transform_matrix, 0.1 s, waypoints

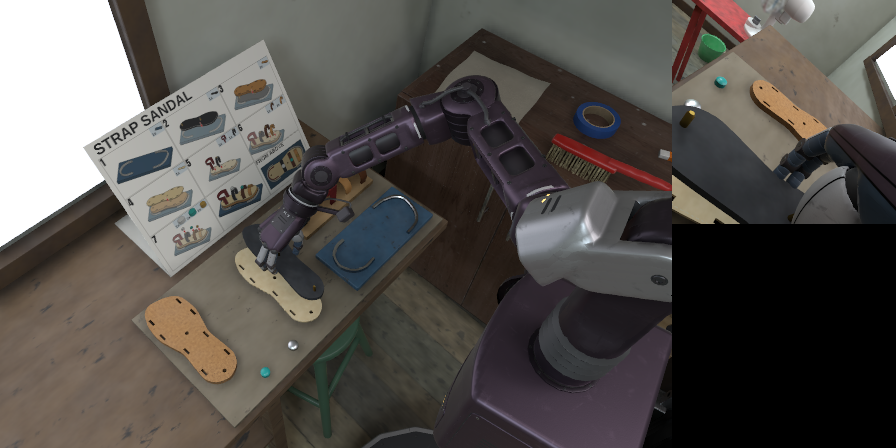R 491 -127 89, 1 0 -100, 28 96 0, 43, tips 13 12 104, 20 66 106, 5 69 105, -8 35 47, -18 35 43. Base. Camera 137 290 960, 30 -50 -81, -84 -54 3
matrix: -0.960 0.280 0.005 0.491 0.280 0.960 0.000 -0.127 -0.005 0.001 -1.000 0.089; gripper: 0.043; thumb: 0.013 0.012 0.104; index: 0.020 0.066 0.106; middle: 0.005 0.069 0.105; ring: -0.008 0.035 0.047; little: -0.018 0.035 0.043
base: 0.000 0.000 0.000

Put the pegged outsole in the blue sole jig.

matrix: -0.864 0.503 0.004 0.472 0.503 0.864 -0.001 -0.164 -0.003 0.001 -1.000 0.100; gripper: 0.028; thumb: 0.014 0.033 0.100; index: 0.019 0.056 0.104; middle: 0.005 0.059 0.103; ring: -0.009 0.035 0.047; little: -0.018 0.034 0.044
